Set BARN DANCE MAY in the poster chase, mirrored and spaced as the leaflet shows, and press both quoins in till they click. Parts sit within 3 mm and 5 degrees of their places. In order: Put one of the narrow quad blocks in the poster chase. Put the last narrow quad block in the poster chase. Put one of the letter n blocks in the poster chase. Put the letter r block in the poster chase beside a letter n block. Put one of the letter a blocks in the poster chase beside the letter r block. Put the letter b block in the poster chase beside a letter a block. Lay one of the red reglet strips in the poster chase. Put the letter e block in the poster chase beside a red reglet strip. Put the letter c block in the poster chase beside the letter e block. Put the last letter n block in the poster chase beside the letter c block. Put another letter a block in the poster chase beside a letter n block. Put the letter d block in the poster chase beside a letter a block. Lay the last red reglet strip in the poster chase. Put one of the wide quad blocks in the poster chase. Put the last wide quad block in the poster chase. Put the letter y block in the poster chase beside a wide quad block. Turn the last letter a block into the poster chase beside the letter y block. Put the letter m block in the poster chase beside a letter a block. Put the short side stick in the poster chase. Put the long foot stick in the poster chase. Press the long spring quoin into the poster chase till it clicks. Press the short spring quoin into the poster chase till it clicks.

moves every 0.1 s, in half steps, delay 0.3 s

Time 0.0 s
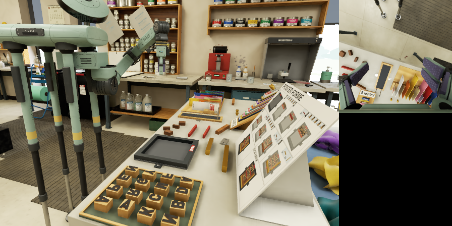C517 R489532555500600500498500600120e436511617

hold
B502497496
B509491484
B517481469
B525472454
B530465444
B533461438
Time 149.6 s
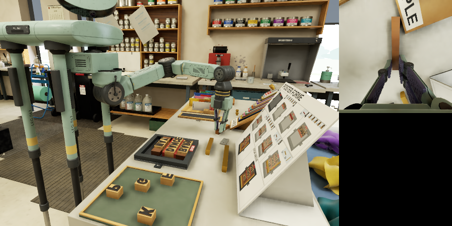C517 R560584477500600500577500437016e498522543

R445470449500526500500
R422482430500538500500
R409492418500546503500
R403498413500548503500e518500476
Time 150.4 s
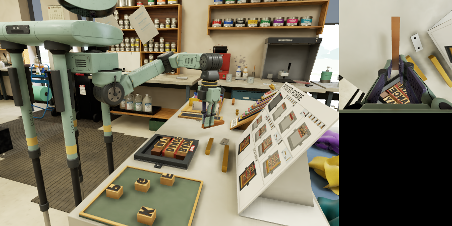C517 R541571460500600500554500416016e498515538

R401500409499550502500
R401500409499550502500e548524416
R401502412499548502500e550536405
R409508418499544502500e542526404
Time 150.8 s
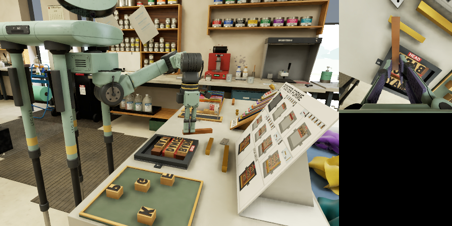C517 R517571439500600500515500401016e504514528

R426512432500536500500e525506416
R447520453500526500500
R473522475499514502500
R493514492
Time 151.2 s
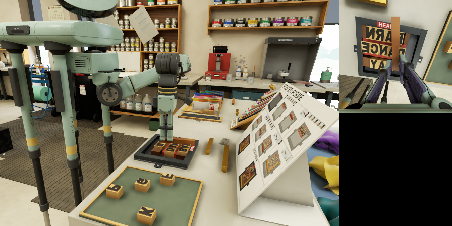C517 R497572421500600500481500402016e513518509

R498506499
R500500500498500499500
hold
hold
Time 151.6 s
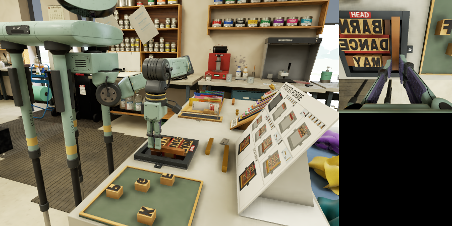C517 R490576414499600500469500405016e516519501

R500510500
R500518500
R501522498
R500520500
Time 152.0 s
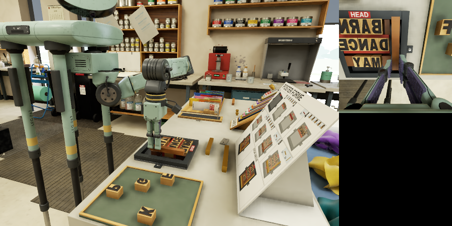C517 R490576414500600500469499405016e515519501

R500518500
R502516501
R502508507
R505504514
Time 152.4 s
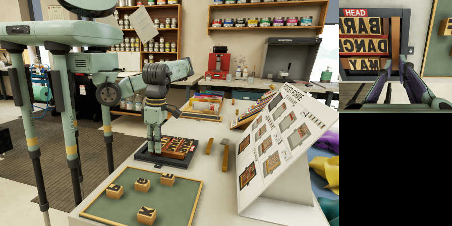C517 R490580414500600500469500405016e516521501

R505500514
R504500508500498500500
R502500504
R502500501501500498510
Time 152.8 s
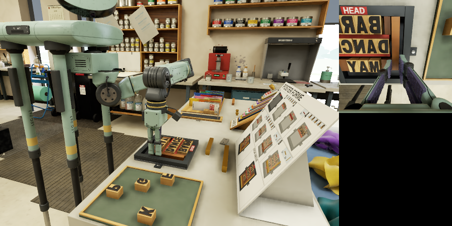C517 R490582416500600499469499405016e516522503

R502500501501500498504
R500500500
hold
hold
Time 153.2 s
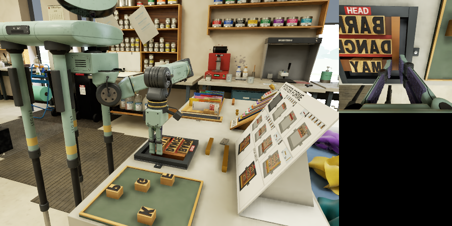C517 R491582417500600500469500405017e516522504

hold
R500484500
R500464500
R500448500
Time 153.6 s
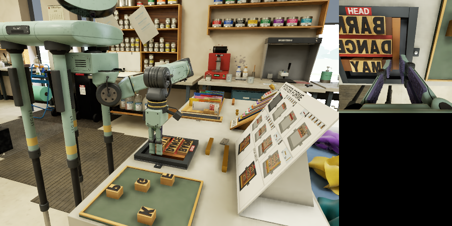C517 R491582417501600500470500405021e516522504

R500442500
R500448500
R500462500
R500480500
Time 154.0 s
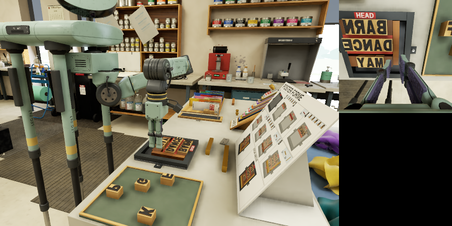C517 R491574417501600500470500405021e515519504

hold
hold
hold
R500500500
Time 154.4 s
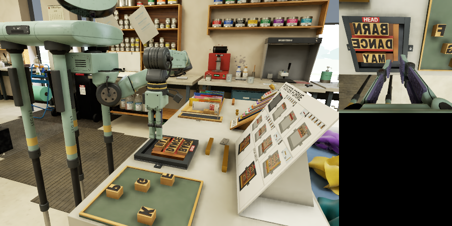C517 R491567417501600500470500405021e513515504

hold
B500503500
B500508500
B501514500
B502519501
B503524501
B504529500
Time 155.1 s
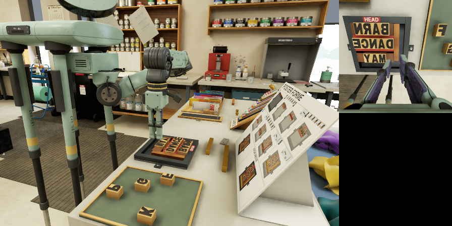C517 R491567417501600500470500405021e514515505

B504534500
B504537500
B504539501
B505541501
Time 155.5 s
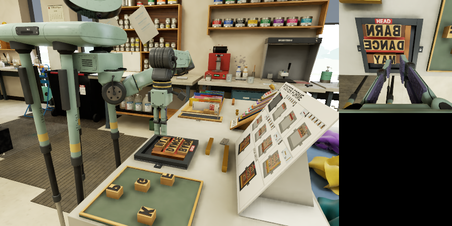C517 R495567427501600500470500405021e518515514

B505544501
B505545500
B505544500
B505544500
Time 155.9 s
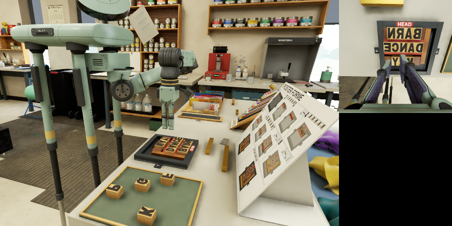C517 R502567442501600500470500405021e524515529

B505542501
B504541501
B504537500
B504533500
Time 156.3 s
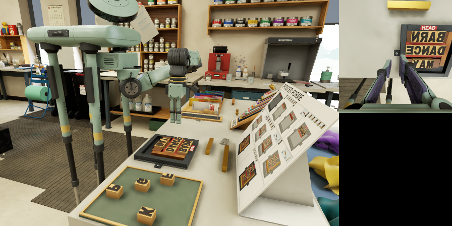C517 R510567459500600500470500405021e532515546

B503528500
B503525501
B502520500
B502514500
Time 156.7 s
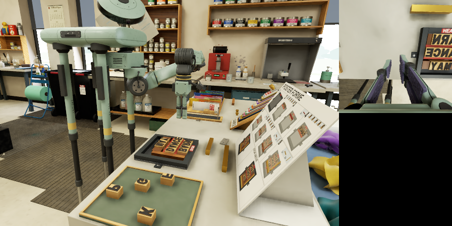C517 R517567473500600500470500405021e539515560

B501508500
hold
hold
hold
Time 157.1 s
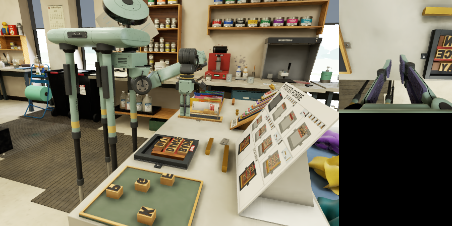C517 R520567481500600500470500405021e542515568

hold
hold
R504488505500502500508
R509478514500504500500
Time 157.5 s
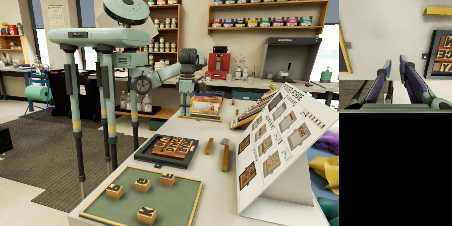C517 R521567482500600500470500405021e543515569

R525476536500512500500
R543482559500520500500
R561490585500528500500
R569494598500532500500e472530601
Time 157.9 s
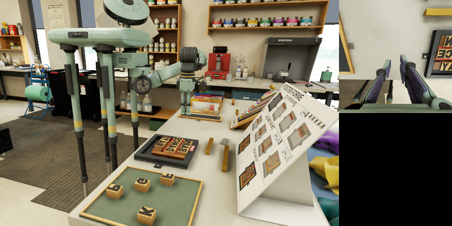C517 R521565483501600500469500405026e542515570

R574498605500534500500e458522606
R575500608502536501500e448506601
R576500609503536500500e443502590
R577500607501536498500e438492581
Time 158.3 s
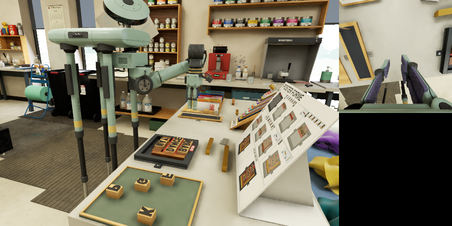C517 R533562499500600499452499412029e539520588

R577500607501536498500e442500571
R576500606501536498500e444494558
R574500605501536498500e453502547
R576500609501536498500e454494538
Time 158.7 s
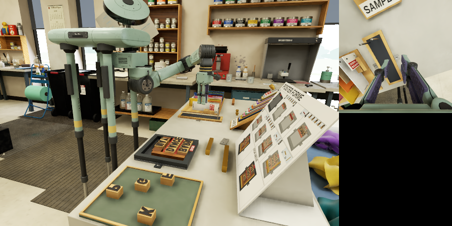C517 R546562518500600499434499425029e527521607

R574500605500536500500e463494530
R574500605501536498500
R574500602501536498500e479496514
R576502606503536500500e484492508
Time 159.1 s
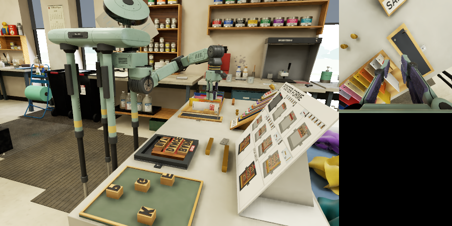C517 R564562544500600499415499447029e516522618

R577498607501536498500e495500504
R575500603501536498500
R577502604501536498500
R578500606501538498500
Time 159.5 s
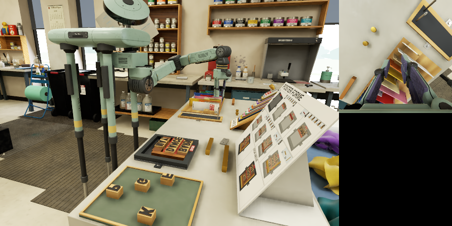C517 R580562566499600499404499470029e512521622

R576500602502536497500
R574502602502534497500
R571506595501534498500
R564512582501530498500
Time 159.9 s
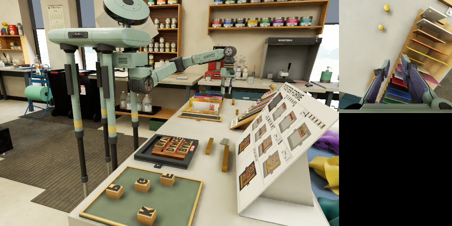C517 R595562588499600499400499496029e515524621

R554522568502524497500
R542532554504520498500
R531542535504514498500
R522552521501508498500
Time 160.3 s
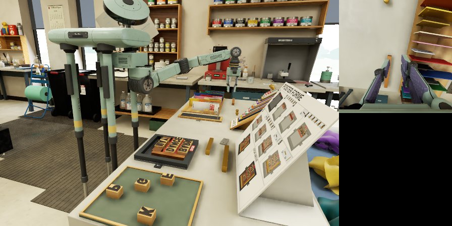C517 R609564608499600498402499519029e523526614

R513550510501504498500
R506540502
R502522497
hold
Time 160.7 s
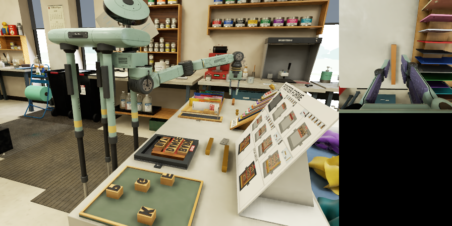C517 R616572617499600499404499529029e528529609

hold
hold
hold
hold
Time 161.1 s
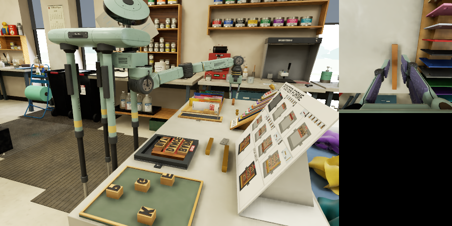C517 R617577618500600500405500530029e528532610

R501510496
R502520494500502500500
R501528496
R501528498
R501524498
R500518500
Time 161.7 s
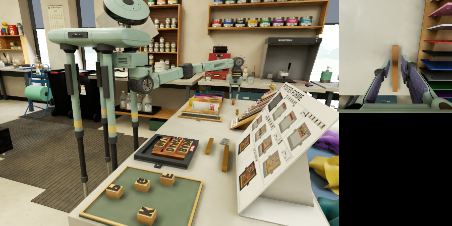C517 R617580617500600500405500531029e528533610

R500510500
hold
hold
R500500500500500500482
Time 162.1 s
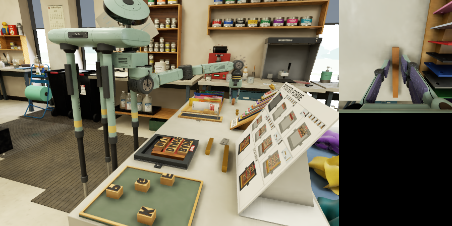C517 R617584617500600500405500531029e528536611

hold
hold
hold
hold
hold
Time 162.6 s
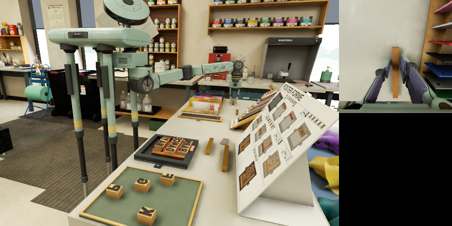C517 R617584617500600500405500531022e528536611

hold
hold
R500482500
R500462500
R498442499
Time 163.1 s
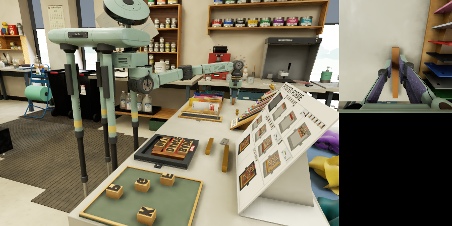C517 R617584617500600500405500531016e528536611

R496434495
R492434487
R485440476
R473452465
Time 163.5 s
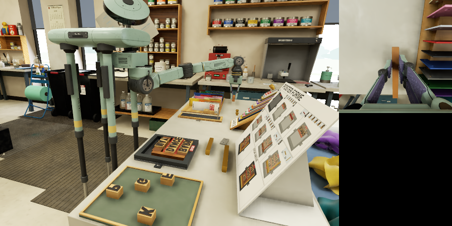C517 R617576617500600500405500531016e528532610

R465460454500500500500
R457472441
R449480425
R440490413
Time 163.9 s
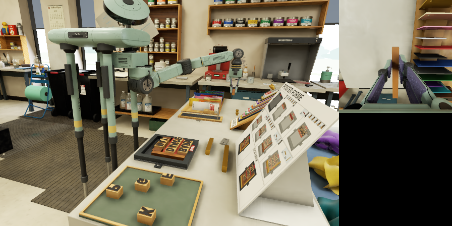C517 R613565611500600501405500531016e526526610

R433496403499500502500e461478526
R427500394e463472520
R422502387499500502500e470474513
R420502386499500502500e481484508
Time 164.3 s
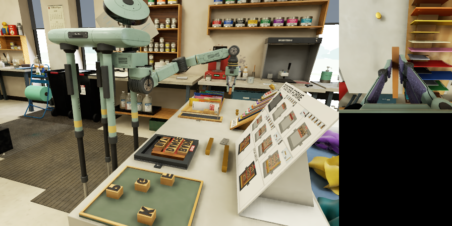C517 R602561595501600501405501531016e518524617

R422500387
R422500387499500502500
R422500387
R423500388e518496483
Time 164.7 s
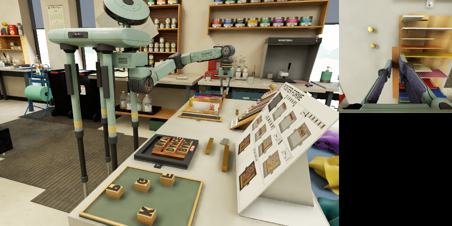C517 R586561573501600502405500531016e512518620

R425500390499500502500e525496476
R423500388
R422500387
R421500384500500500500
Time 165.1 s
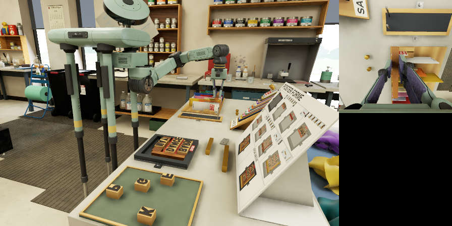C517 R570561550501600502405501531016e513516618

R425500390e546484442
R423500388e557500433
R422500387e566512422
R422500390e557500413
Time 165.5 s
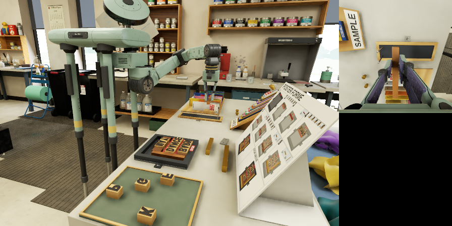C517 R554561527502600503405500531016e519511610

R425500390e558506399
R422500387500502500500e553500388
R423500388e548506379
R423500388500500500500e538506371
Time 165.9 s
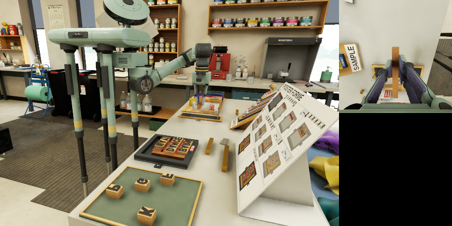C517 R538561504501600503405500531016e531511594

R423500388e524498371
R423500388e512496367
R425500392e507512366
R423502388500500500500e495510362
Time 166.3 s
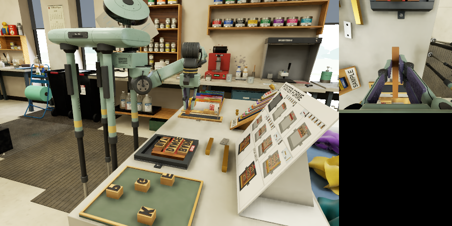C517 R522561481501600504405500531016e541511569

R427500391
R423500388
R424500391
R431506399
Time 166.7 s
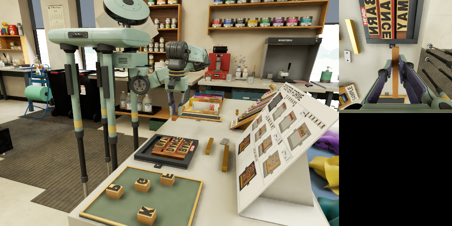C517 R506561458501600505405500531016e542512541

R438510409
R450520426
R458530439
R472542457500500500500
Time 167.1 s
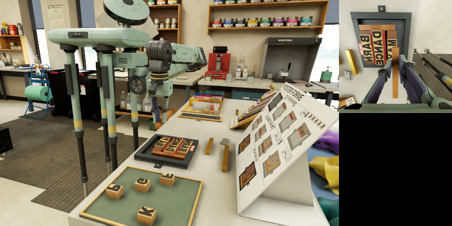C517 R491562437502600505405500531016e533510515

R483550470
R494548485
R498540496
R500522500
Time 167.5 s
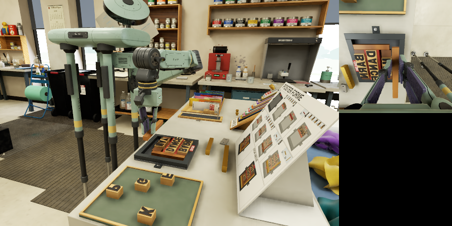C517 R483569425502600506405500531016e526513501

hold
hold
hold
hold
